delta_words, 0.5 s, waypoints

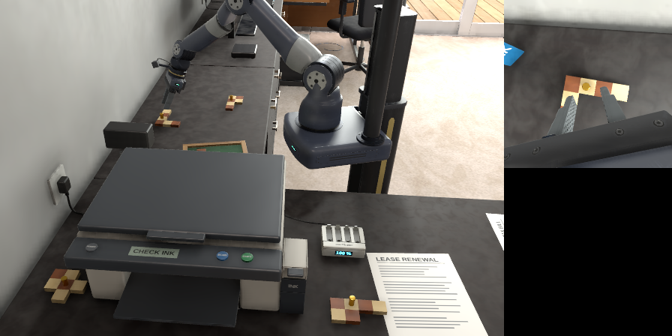R -336 783 1671, -38 92 -12, -31 0 95, 40. Base. Camera 855, 0 54 84, 100 0 0

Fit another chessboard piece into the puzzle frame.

R left 14 down 28 near 8
